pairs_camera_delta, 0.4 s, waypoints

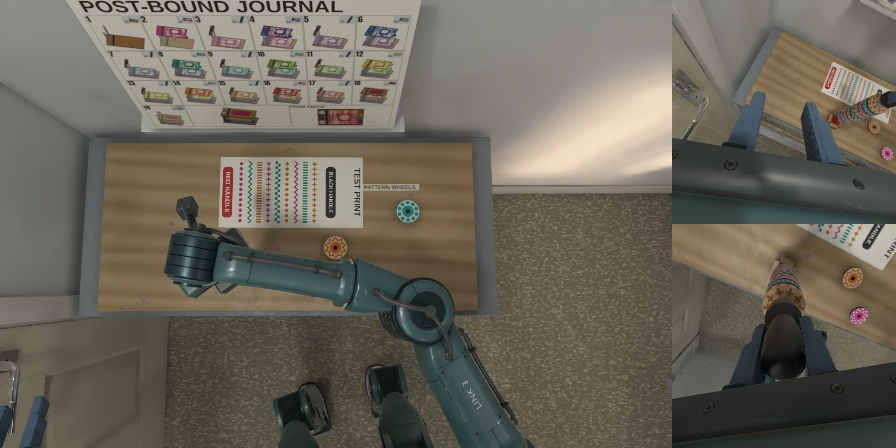R -178 70 830, 0 13 99, 81 -59 8, 31. L -411 247 655, -18 -60 78, 97 -25 3, 37. Base. Camera 1185, 1 -13 -99

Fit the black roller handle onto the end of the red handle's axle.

R: position x=-1 y=+0 z=+8 rotation rx=+0.1 ry=-0.1 rz=+0.0 grip=-31 | L: position x=+0 y=+0 z=+0 | base forward=+0 left=+0 turn_left=+0.0
